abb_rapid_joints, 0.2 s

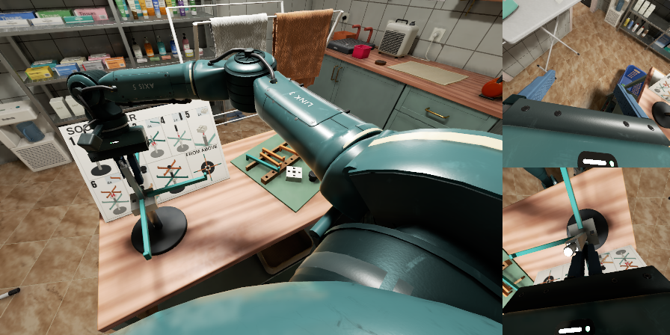R joints 94 18 -98 64 -70 91 -113, 525 -87 190, -24 9 -97, 37 93 0, 8. L joints 59 121 -53 137 -107 44 47, 375 445 328, 76 14 -63, 18 -98 0, 110. Torso joints 469. Base. Head -43 44. Camera 89 -57 551, 53 -50 -69, -69 -73 0
T_ROB_R: MoveAbsJ [94.2,17.9,-98.3,64.1,-69.8,91.3,-113.0], vmax, fine, tool0;
T_ROB_R: g_MoveTo 8.1;
T_ROB_L: MoveAbsJ [58.9,121.4,-53.2,137.4,-107.0,44.1,46.7], vmax, fine, tool0;
T_ROB_L: g_MoveTo 110.0;
Set_torso [469.1];
Set_base [0.0,0.0,0.0];
Set_head [-43.5,43.6];

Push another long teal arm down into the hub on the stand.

T_ROB_R: MoveAbsJ [92.5,17.7,-98.0,63.7,-71.2,90.7,-114.2], vmax, fine, tool0;
T_ROB_R: g_MoveTo 0.0;
T_ROB_L: MoveAbsJ [58.9,121.4,-53.9,137.6,-107.9,43.7,47.2], vmax, fine, tool0;
Set_torso [471.6];
Set_base [0.1,0.0,0.0];
